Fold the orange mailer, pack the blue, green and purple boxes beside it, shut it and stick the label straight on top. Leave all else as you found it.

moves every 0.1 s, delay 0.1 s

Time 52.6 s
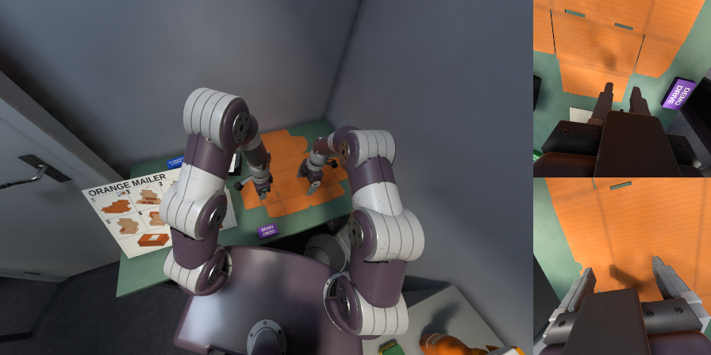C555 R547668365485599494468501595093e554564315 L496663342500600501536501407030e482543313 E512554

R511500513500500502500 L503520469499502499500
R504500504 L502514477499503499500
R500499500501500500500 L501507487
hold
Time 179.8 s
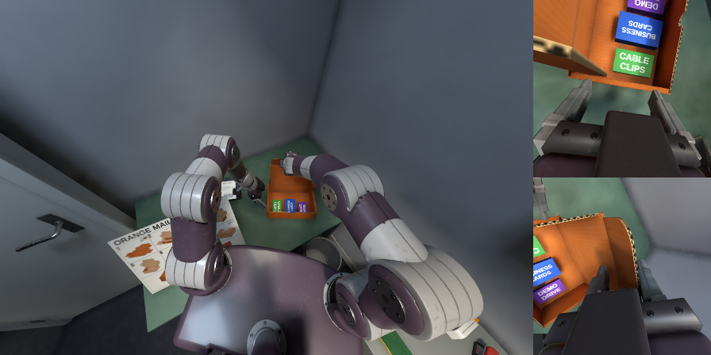C555 R527653385502574567502433574046e542568294 L501698361547588498498499400093e470584334 E512554

R502496496483500500540
R501491495486501501511e498476518
R501483496492503502500e501483502 Le504506499
R501472497495509504500
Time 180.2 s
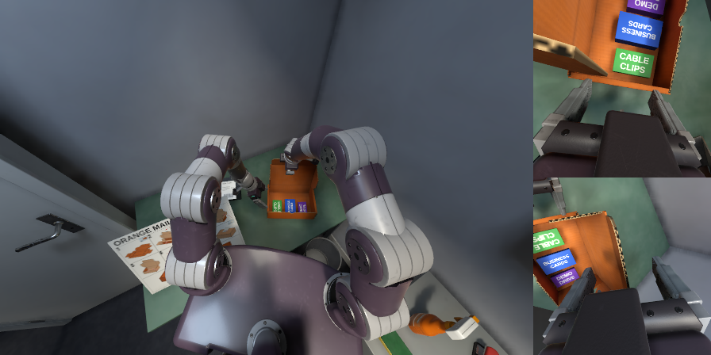C555 R527650383501587550504450587094e541554304 L501698360548588498498499400093e470584333 E512554

R501466497493517507500
R501467501491522510500
R500470508491524511500
R500479514491524511500
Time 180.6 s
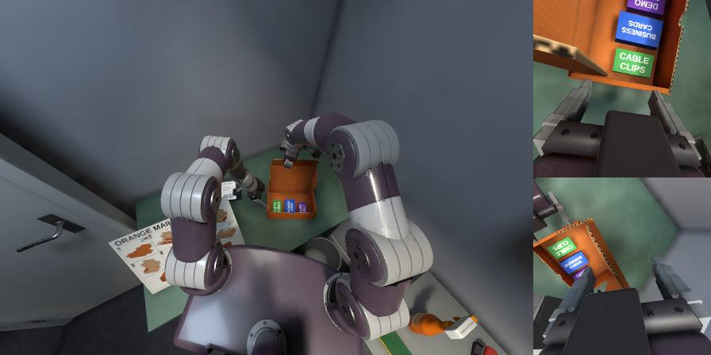C555 R527637384503592540534462586094e541550303 L501699361547588498498499400093e470585334 E512554

R500492516490524510500
R501500514492519508500
R501502507496510504500
hold
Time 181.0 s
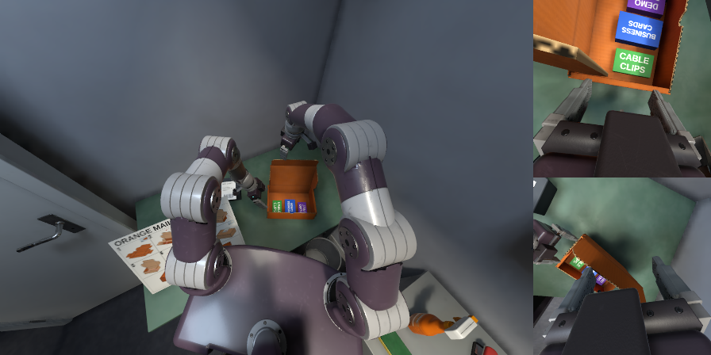C555 R527635388501596529559476577094e541555309 L501699360547588498498499400093e470584333 E512554

hold
hold
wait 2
R501501501
hold
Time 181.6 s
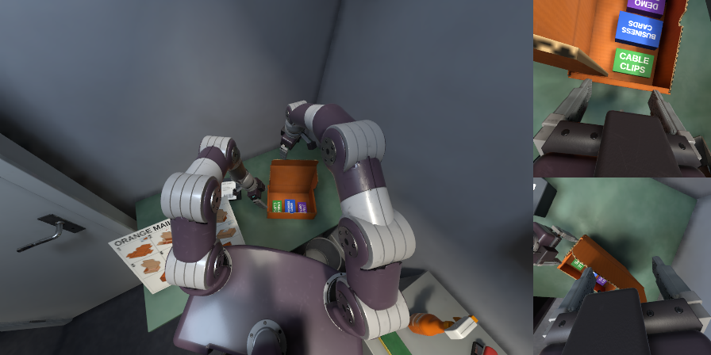C555 R527635389501596529559476577094e541555309 L501699360547588498498499400094e470585334 E512554

R501500501
hold
hold
R501502501500501501500
R501505501
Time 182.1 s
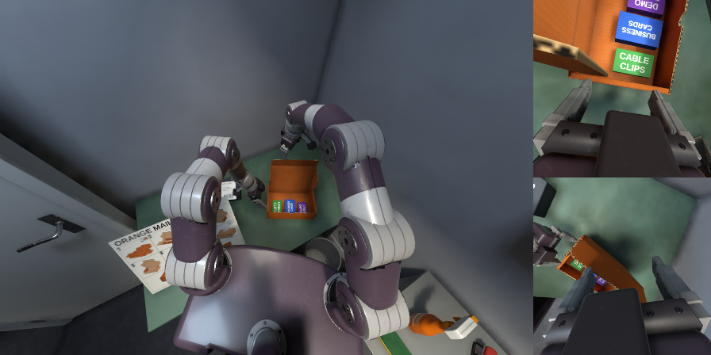C555 R527635389501596529559476577094e542555310 L501699360547588498498499400094e470585334 E512554

R501507502
R501508502
R501509501
R501510500
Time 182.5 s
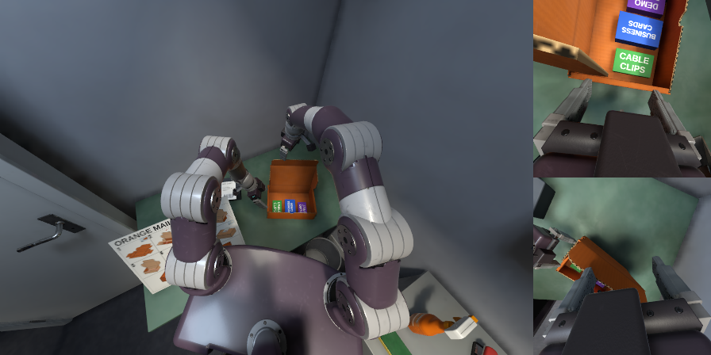C555 R527638390500596529560476577093e541556311 L501699360547588498498499400094e470585334 E512554

R501509499
hold
hold
hold
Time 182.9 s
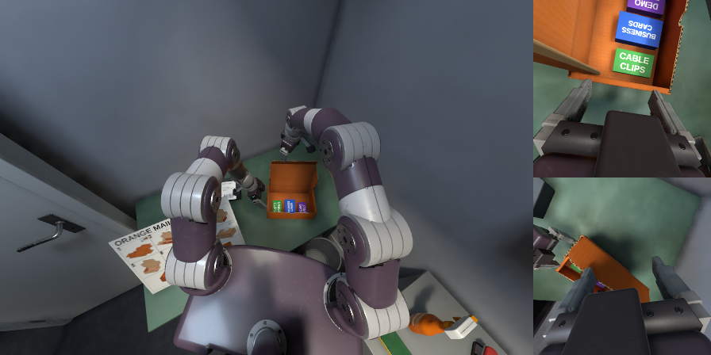C555 R527640390500596529560477577093e542557311 L501699361547588498498499400094e470585334 E512554

R501512490500497498500
R500523479500493497500
R500531469499491497500
R501533465499490496500
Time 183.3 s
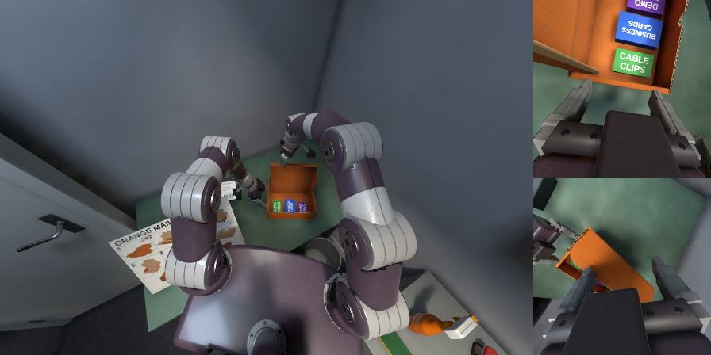C555 R527647382500596528553476581094e541556309 L502699361548588498498499400094e471585334 E512554

R502535464498487496500
R501538465497485496500
R501541467495489497500
R501540470494496498500
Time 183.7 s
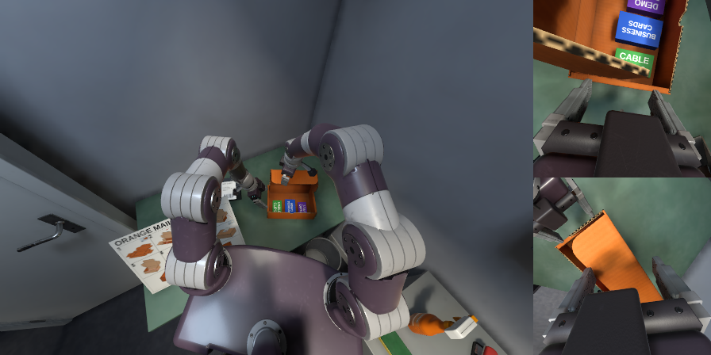C555 R527662368500597524538477590094e540557307 L501699361547588498498499400093e470585334 E512554

R501539475493499499500
R501537480493500500490
R501533486493500500500
R501528489494500500500
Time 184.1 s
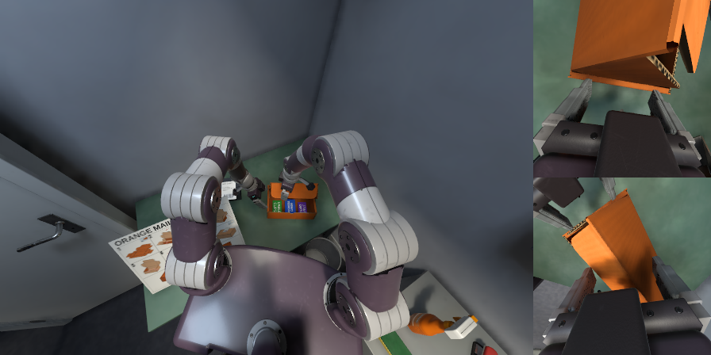C555 R527677360500599515537486592084e538564312 L501699361547588498498499400093e470585334 E512554

R501522492495500500500
R500517496496500500500
R500511498
hold
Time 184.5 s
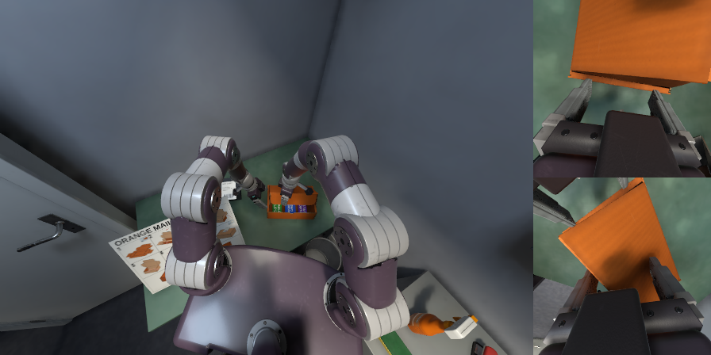C555 R527684357501600509537491593085e537569315 L501699360547588498498499400093e470585334 E512554

hold
hold
R502505496
R503510493499500501500
R503512492
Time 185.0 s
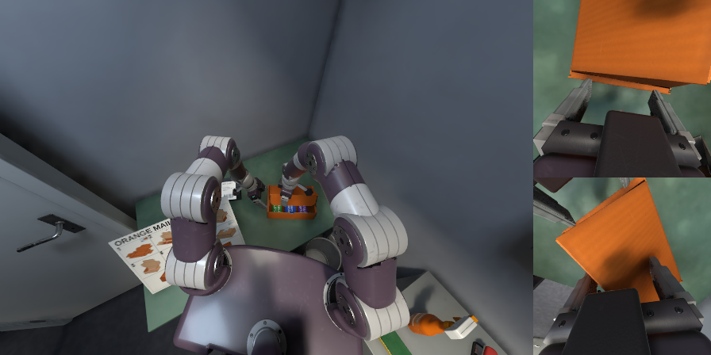C555 R527685357501600510536491593084e537570315 L501699360547588498498499400093e470585334 E512554

R503511494
R502510495
R502510495
R502510495
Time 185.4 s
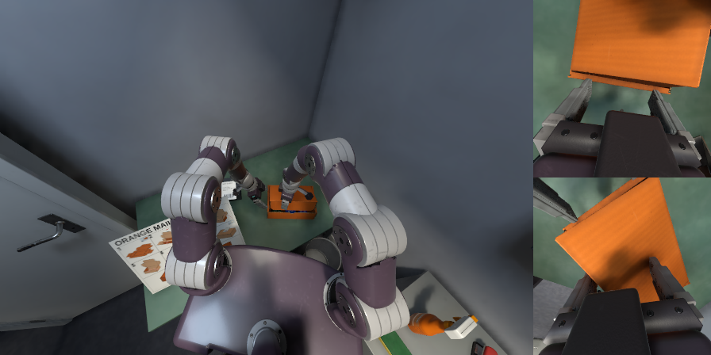C555 R527688354500600510535491593084e537571315 L501699361547588498498499400093e470585334 E512554

R502509494499501501509
R502509487
R501508481
R500510484
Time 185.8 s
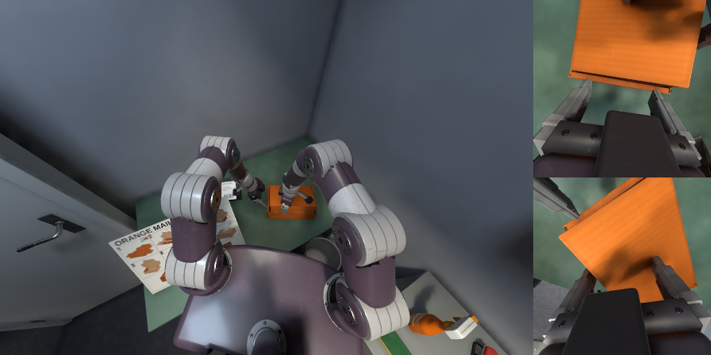C555 R527691351500599510535490593094e536572315 L501699360547588498498499400093e470585334 E512554

R500512491
R501513496
R501511498
R500509499
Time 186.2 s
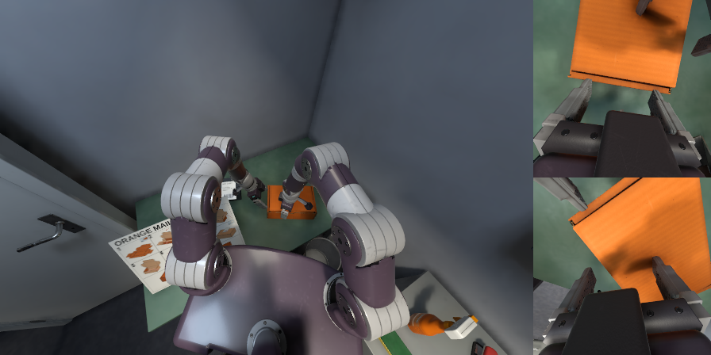C555 R527697347500600509536491593094e535576316 L501699360547588498498499400093e470585334 E512554

R500507500
R500505500
hold
hold
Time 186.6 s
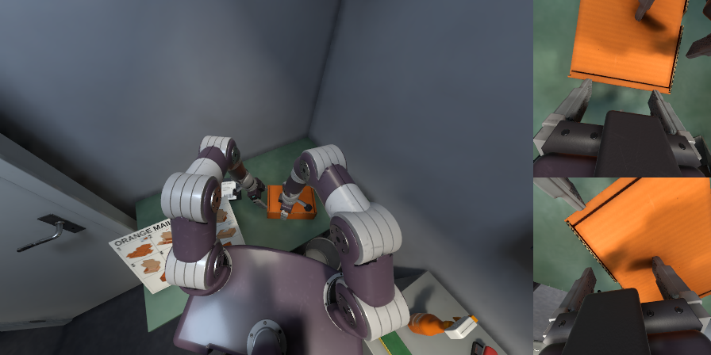C555 R527698347500600510536491593094e535577317 L501699361547588498498499400093e470585334 E512554

R501490500 L498494499
R500479500499500501460 L494480502501500503500
R497472500503498503460 L487470517502500503500
R492475499507495504463 L479470529502500503460
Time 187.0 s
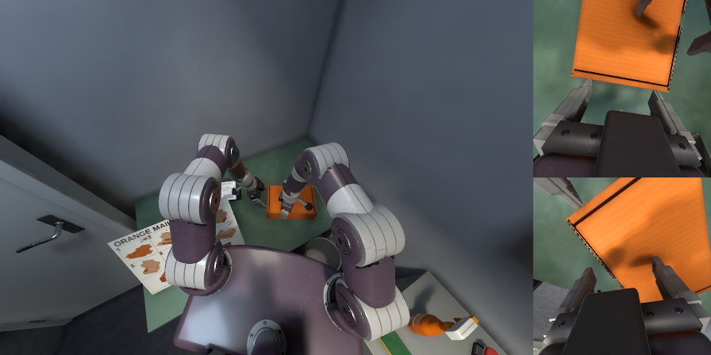C555 R527693346499600510536491593064e536571312 L499694360546589498498500400094e469578331 E512554

R482483500511491505500 L474475538501500502460
R470492501512488505500 L473480543501500502460
R465498502513486504500 L473483545501500502460
R463500501513486504500 L473482545501500502460
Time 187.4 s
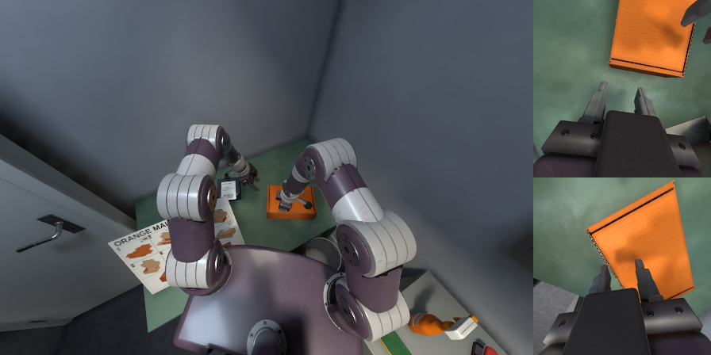C555 R520687347492597522527481594042e534567310 L490685375544590500497501400045e464576335 E512554

R462501499513486504500 L474482543501500501484
R462501498513486504500 L475482542501500501500
R462501499513487505500 L480485535501499502500
R463501500513487505500 L486490525
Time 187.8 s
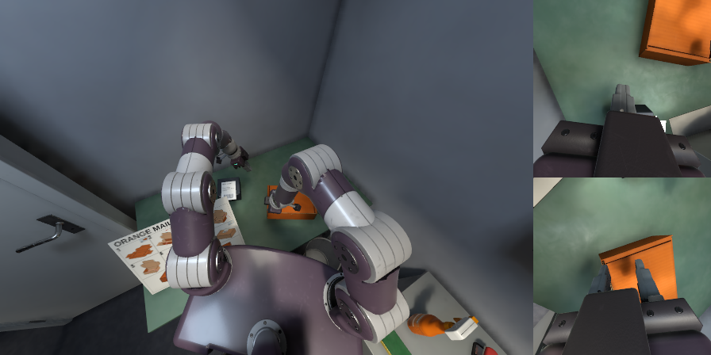C555 R503688348480590538507462592042e524570305 L478678395542591500497501400000e457582342 E512554

R463501500514487506500 L493494513501500501500
R463501500514488506500
R463502500514488507500
R464503501514489507500
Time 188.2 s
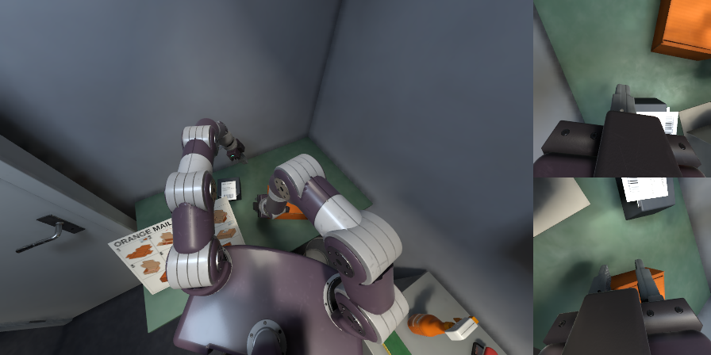C555 R488688348467580550495445584042e517576303 L475676400541591501497502400000e457584342 E512554

R464505504514489509500
R465506507512489510500
R472506506510489510500
R480504504508490510500
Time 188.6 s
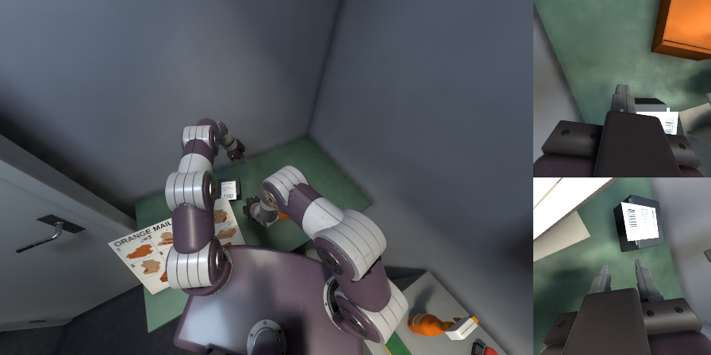C555 R475690350452567557490432572042e513584303 L475676401541591501497502400000e457584343 E512554

R490502501
R497500500501498503500
hold
hold
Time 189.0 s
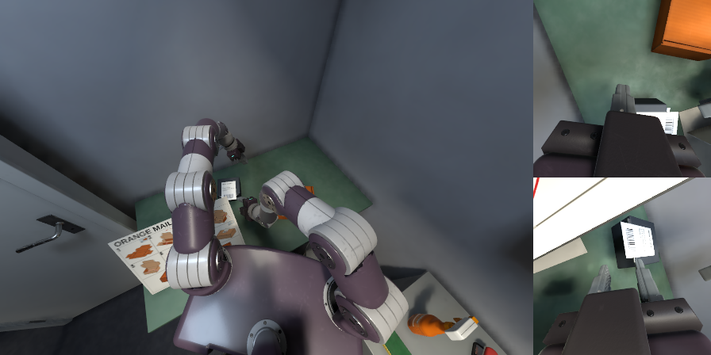C555 R469691351442559557490426566042e513590305 L475676400541591501497502400000e457583342 E512554

hold
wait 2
R501499498
hold
hold
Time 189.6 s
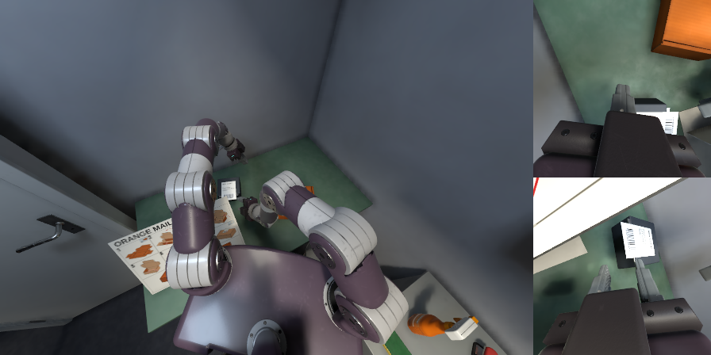C555 R469691351442558556490426567042e513591305 L475676400541591501497502400000e457584343 E512554

hold
R495503503
R489507507501499500500
R486509510
R486509510500499500500 L500499499
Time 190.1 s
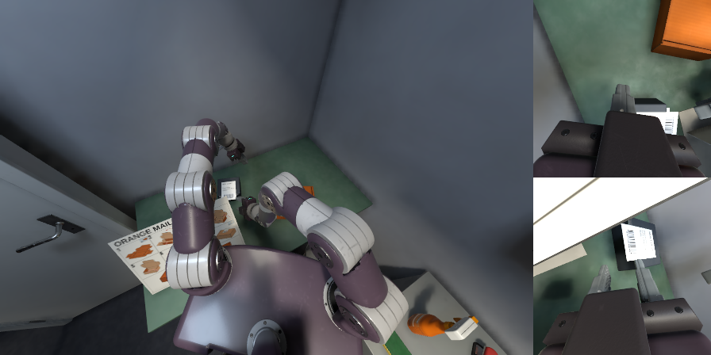C555 R467693353441558556490426566042e512593306 L475676400541591501497502400000e457584343 E512554

R483508515
R481508519
R484505521
R489500519
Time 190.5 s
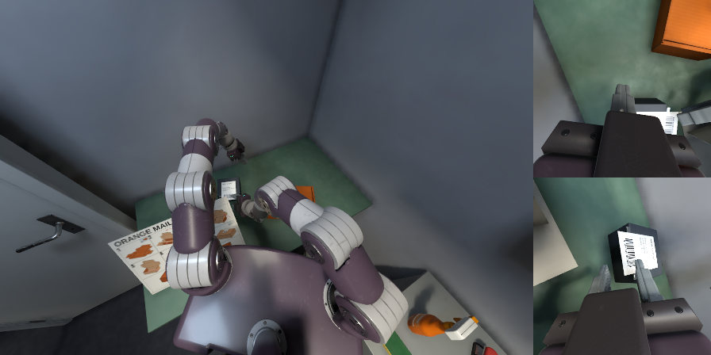C555 R458698361441558556489426566042e510601308 L475676400541591501497502400000e457584343 E512554

R494489512
R499481504501500500479
R501485500
R500495501500500501466
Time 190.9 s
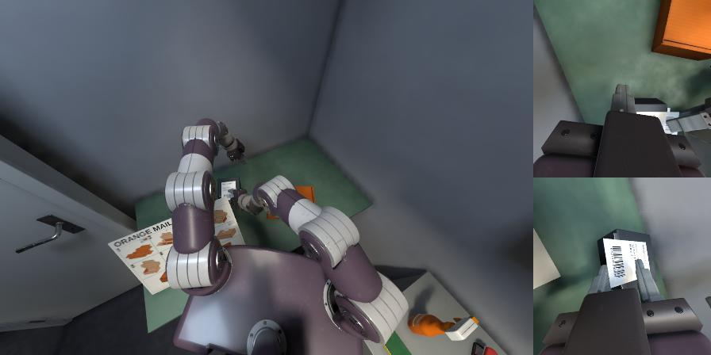C555 R456694365441558556489426566034e510599308 L475676400541591501497502400000e457584342 E512554

R500503500
R500502499
R500501499
R500501499501500500500
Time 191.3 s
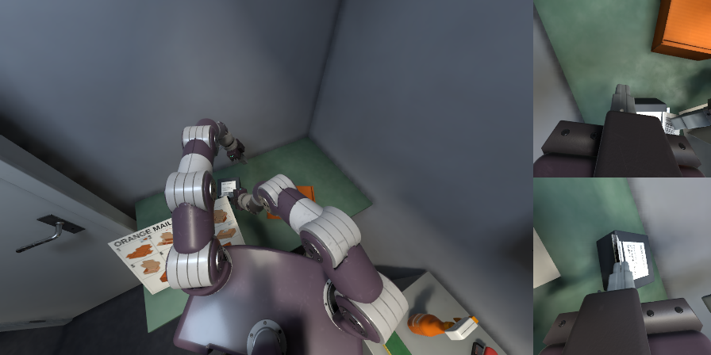C555 R456694365440558556490426566000e510598308 L475676400541591501497502400000e457584343 E512554

hold
hold
R500496499
R500491499
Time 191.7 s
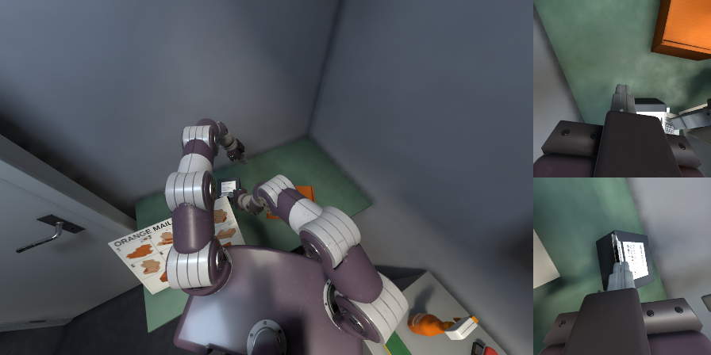C555 R456694365440557556490425566000e510598308 L475676401541591501497502400000e456584343 E512554

R500484501
R501480503
R500476507
R499476510
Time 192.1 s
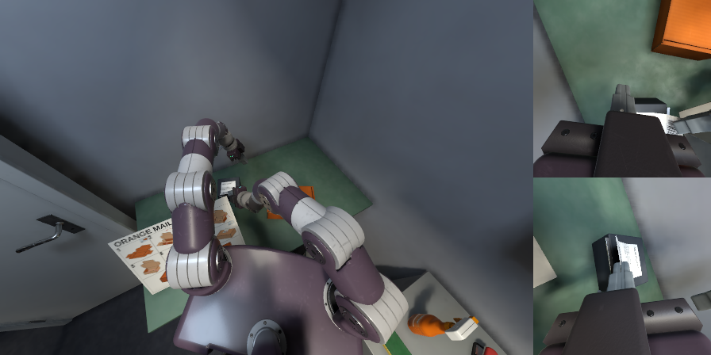C555 R456689366440558556490425566000e511594308 L475676400541591501497502400000e457584342 E512554

R498475513
R498473515
R498472514
R498473513
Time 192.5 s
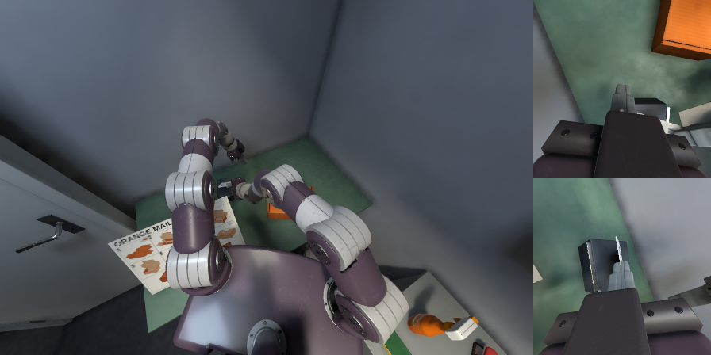C555 R455677372440558556490425566000e513585308 L475676400541591501497502400000e457584342 E512554

R500482508
hold
hold
hold
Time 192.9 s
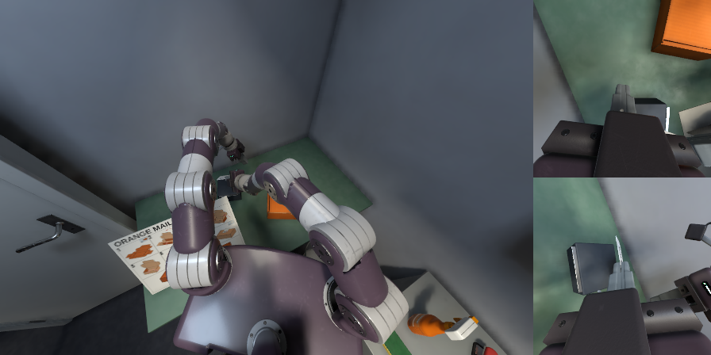C555 R455671375440558556490425566000e514583308 L475676400541591501497502400000e457584342 E512554

R514499496500501500500
R528499493500502500500
R540498491501502500500
R546499490501502501500
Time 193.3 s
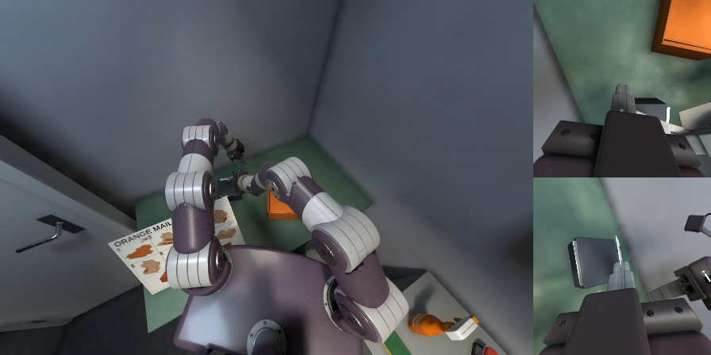C555 R460671374441558557490426566000e517581308 L475676400541591501497502400000e457584342 E512554

R548499490501502501500
R549499490500502500500
R549499490500502500500
R549499490501503500500
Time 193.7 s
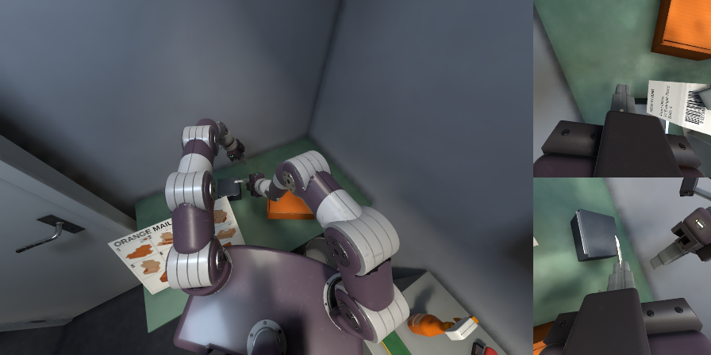C555 R482671370443557559493425566000e529575309 L475676400541591501497502400000e456584342 E512554

R548499490
R548499490500502500500
R549500490500502500500
R549500489501503500500 L503500497
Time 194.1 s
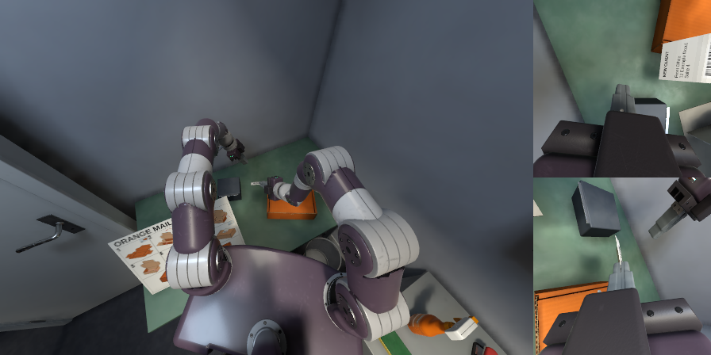C555 R501671366445557561495424565000e541572310 L475676400541591501497502400000e456584343 E512554

R548500489 L512502489500500496500
R549498490501502500500 L522504479500500492500
R549499490500503500500 L531506471500500491500
R549499490 L536507466499500491500
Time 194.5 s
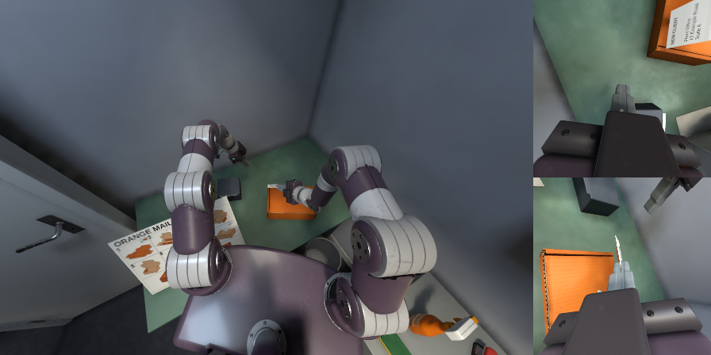C555 R521671362447556564497424565000e555571310 L481678395547588501498502400000e458581340 E512554

R549500490500502500500 L538508464499500490500
R546500490501503500500 L538508464499500489500
R533505491500503500500 L538509464499501490500
R516509492500502500500 L536508464499501490500
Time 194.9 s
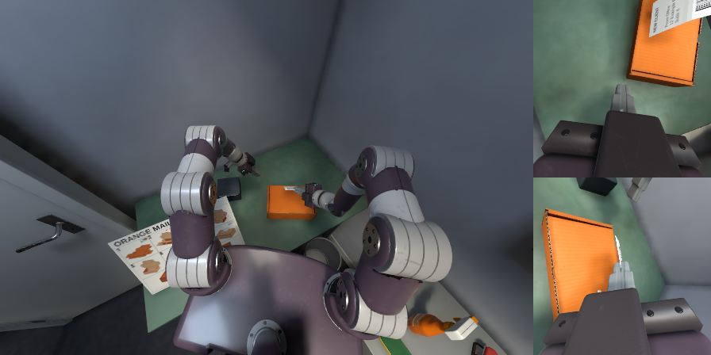C555 R538671359449556566499423564000e566571309 L494681383557582500498501400000e461580338 E512554

R498510495500502500500 L530506470499500490500
R486507498500503499500 L522504479499500490500
R487504499 L512502488499500493500
hold
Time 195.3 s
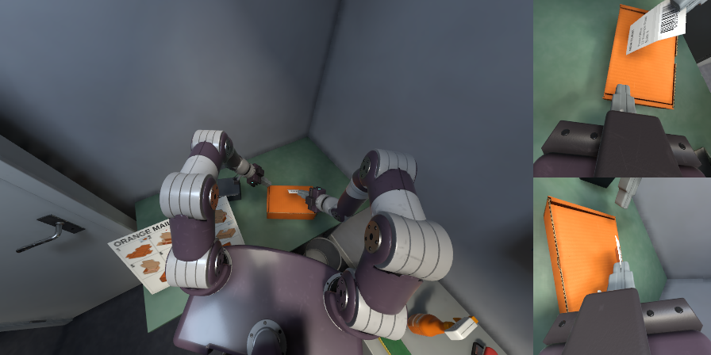C555 R539675357452556567501424565000e565574310 L508684370568573498498500400000e465582335 E512554

hold
hold
R501504502501499500500 L505501499
R501509505501498500500 L509503498
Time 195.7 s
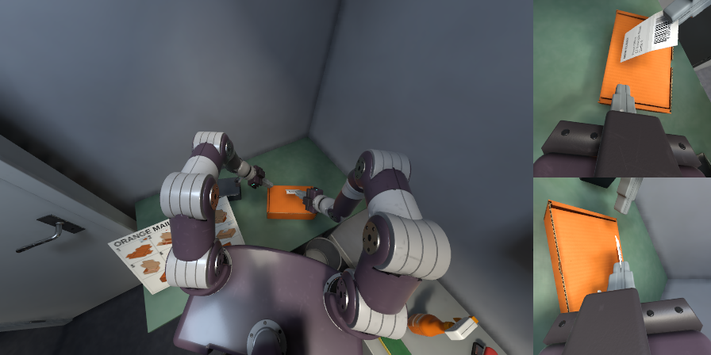C555 R539675357452556567501424565000e566575310 L508684370569572498498500400000e466583335 E512554

R501512504 L513506498
R501513500 L515507499
R501514492 L516507499
R500516487 L516506498
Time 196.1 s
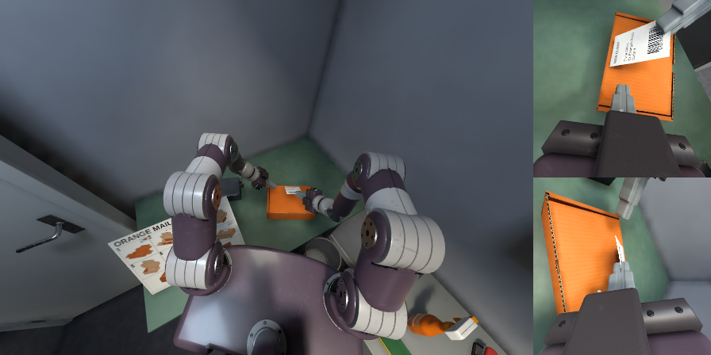C555 R539680359451556567500423564000e567579312 L513687370569572498498500400000e469585335 E512554

R500518485 L515506498
R499519486 L515506498
R500518489 L512505499
R500515492 L509503499
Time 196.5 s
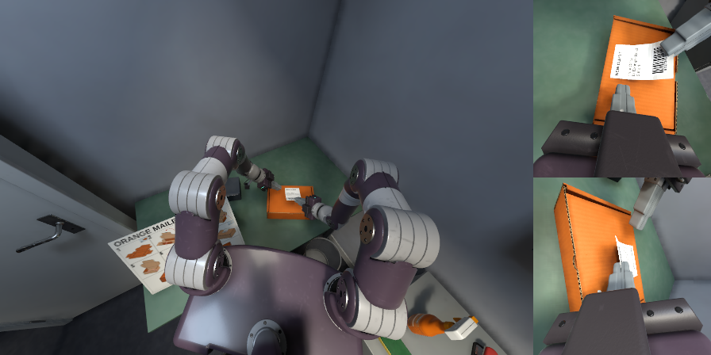C555 R539689353451556567500423564000e568589313 L520690369569572498498500400000e474588336 E512554

R500509495 L504501499
hold
hold
L500499499
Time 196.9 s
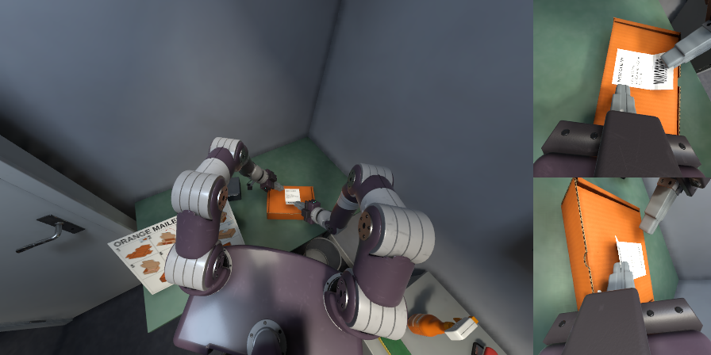C555 R539692352451556567500423564000e568591313 L522691369569572498498500400000e475589336 E512554

hold
hold
hold
R499498500
hold
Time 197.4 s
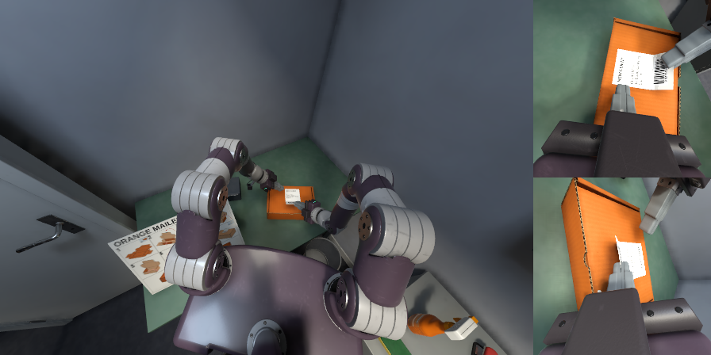C555 R539692352451556567500423564000e568591314 L522691369569572498498500400000e475589336 E512554

hold
hold
R500500499 L513500498
L526501497501499499500
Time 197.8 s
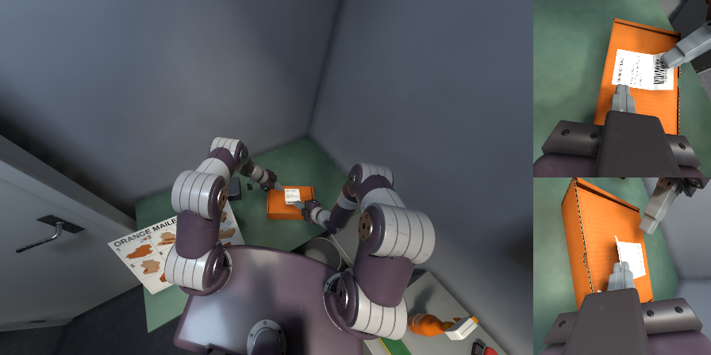C555 R539692352451556567500423564000e568591314 L524691369569572498498500400000e476589336 E512554

R500500499 L533504497
L531507498
L520508499500500500500
L509508499
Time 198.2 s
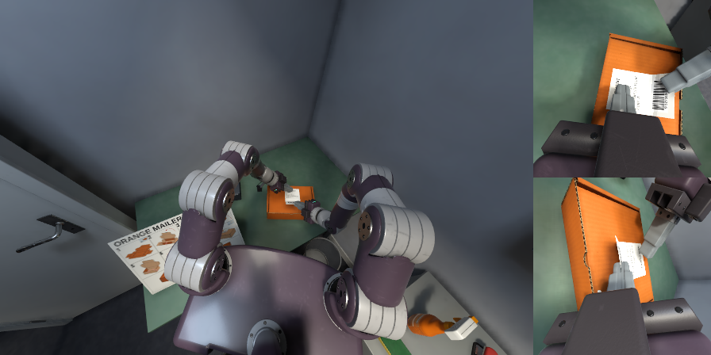C555 R539692352451556567500423564000e568591314 L535694369570572499498500400000e483593335 E512554

L502508499
L500507499
hold
R499500499499500501520
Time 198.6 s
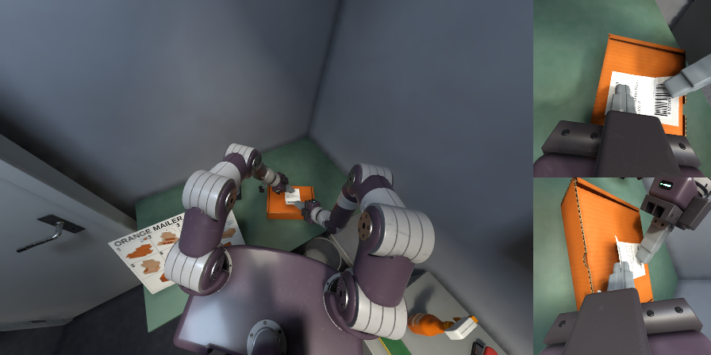C555 R539692353451555567500423564000e568591314 L536695369570571499499501400000e484595336 E512554

R499498498
R500497497 L500505499
R500497494
R500498489
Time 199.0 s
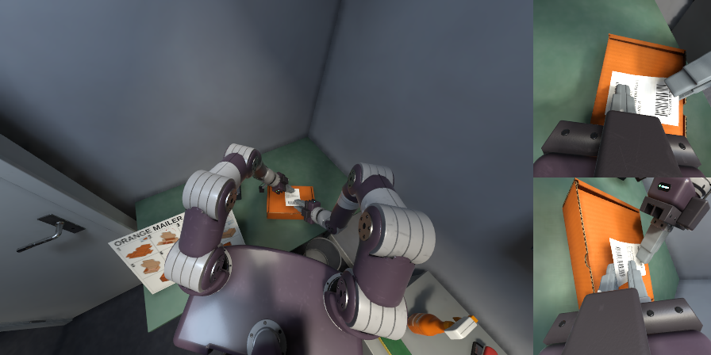C555 R539692352450556567501424564020e568591314 L536695369570571499499500400000e484595336 E512554

R500499486
R500500486
R499499487
R499496487 L499503499
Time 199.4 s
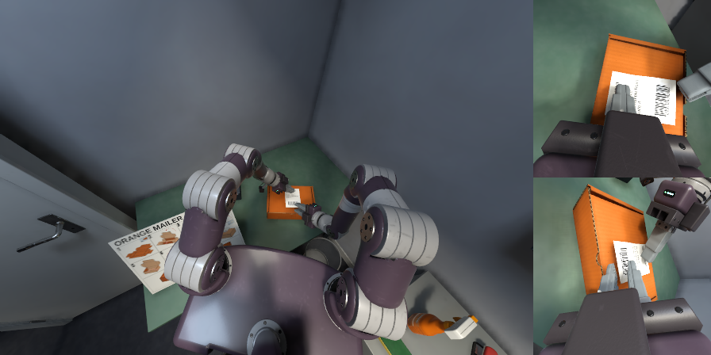C555 R539691346451556567501424565020e569591313 L536695369570571499499500400000e484595336 E512554

R500490489 L495494497500500504500
R498486494500500499500 L488485495500500508500
R490489503501504496500 L473484492500500509500
R483497513501508493480e458492507 L459493487500500509540e492485497
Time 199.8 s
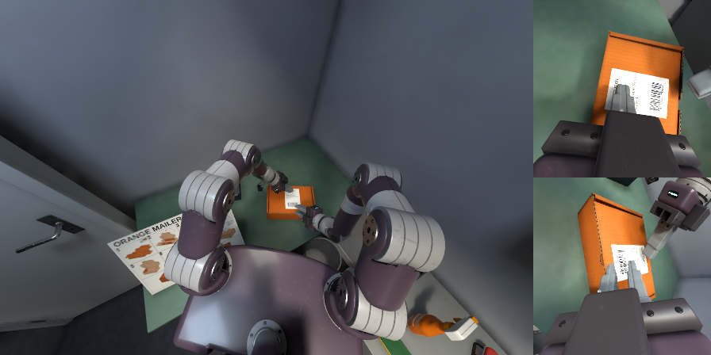C555 R537687343453557568501423564020e566586310 L530691367564577499499500400000e481587333 E512554

R485502526500511491500 L450500485500500508540
R492503538500511490500 L449502485500500508540
R499503544500511490500 L450504485500500509540
R504502545500512490500 L454504486500500509540
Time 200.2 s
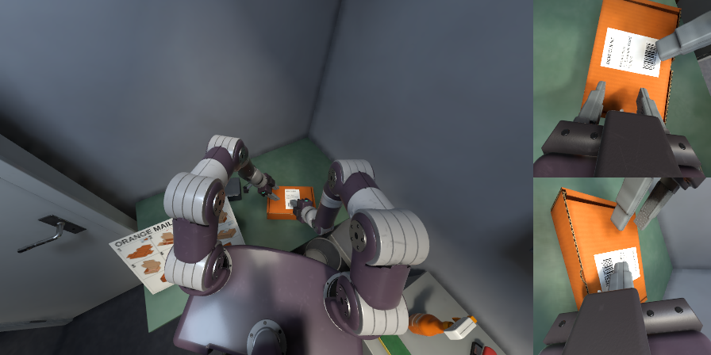C555 R534689358471561574500423564000e551585313 L511693362555583500499501400080e474582331 E512554

R505503544500512490500 L465509489500500509514
R505504542500512490500e487502503 L478514493500501509500e497501507
R504509530500512490500e480511506 L491515496
R504513516500511490500 L498512498500500503500
